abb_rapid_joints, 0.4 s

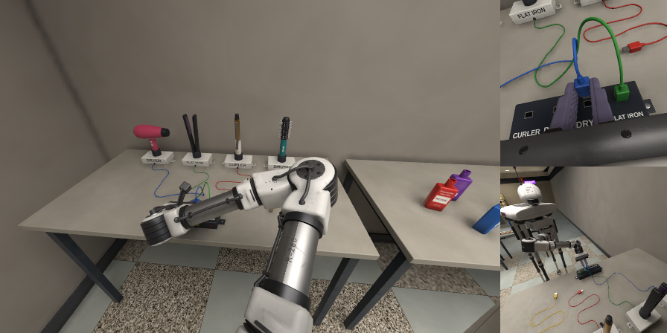R joints 55 107 -101 133 38 -91 -66, 757 -35 90, 76 -41 -50, -47 -88 0, 17. Torso joints 520. Base. Camera 252 -35 552, 77 -32 -55, -39 -92 0
MoveAbsJ [55.1,107.4,-101.3,133.0,38.4,-90.9,-66.0], vmax, fine, tool0;
g_MoveTo 16.8;
Set_torso [520.5];
Set_base [0.0,0.0,0.0];

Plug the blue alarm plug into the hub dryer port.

MoveAbsJ [53.9,106.2,-103.3,133.2,36.6,-91.8,-64.6], vmax, fine, tool0;
g_MoveTo 0.0;
Set_base [0.2,0.1,0.0];
